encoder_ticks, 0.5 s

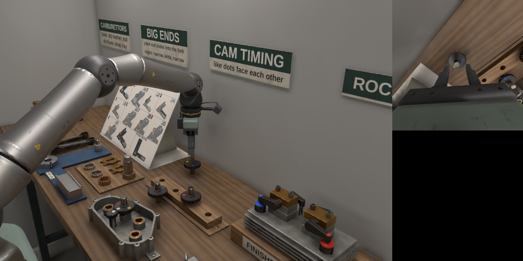R joints -24 56 -12 55 11 70 52, 691 212 98, 0 0 -100, -64 -77 0, 40. Torso joints 542. Camera 53 -646 597, 56 74 -38, 79 -61 -1
1780,2688,1908,2675,2171,2840,2644,40,542

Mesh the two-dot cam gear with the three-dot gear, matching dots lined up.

1781,2699,1909,2666,2172,2839,2647,40,542
